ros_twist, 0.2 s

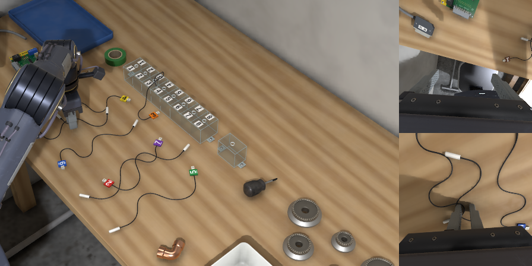R 497 -61 13, 0 1 -100, -48 -88 -1, 16. L 409 181 150, 0 0 -100, 0 -100 0, 110. Camera -227 -1017 1191, 55 41 -72, 61 -79 2

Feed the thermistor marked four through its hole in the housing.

right_twist: {linear: {x: 0.000, y: 0.000, z: 0.000}, angular: {x: 0.00, y: 0.00, z: 0.00}}
right_gripper: {position: 0.013}
left_twist: {linear: {x: 0.000, y: 0.000, z: 0.000}, angular: {x: 0.00, y: 0.00, z: 0.00}}
left_gripper: {position: 0.110}
